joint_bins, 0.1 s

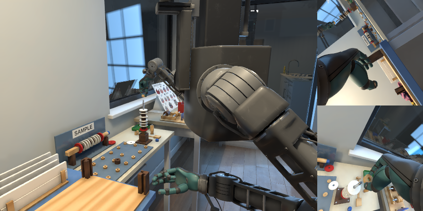R joints -36 40 81 121 45 -100 23, 203 -702 324, 0 0 -100, 53 -85 0, 14, tips 16 28 124, 15 69 125, 7 45 62, -11 43 56. L joints -44 35 -57 125 -126 -45 21, 188 42 129, 97 23 -2, -23 97 -1, 45, tips 15 -17 124, 24 -77 126, 7 -77 125, -10 -40 66. Torso joints 372. Base. Camera 262 689 557, -11 -97 -22, -99 11 0

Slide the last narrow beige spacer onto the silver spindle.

127 126 129 128 126 128 128 1 128 128 128 128 128 128 128 128 128 128 128 128 128 128 128 128 128 128 128 120 128 128 128 128 128 128 128 128 128 128 128 128 128 128 128 128
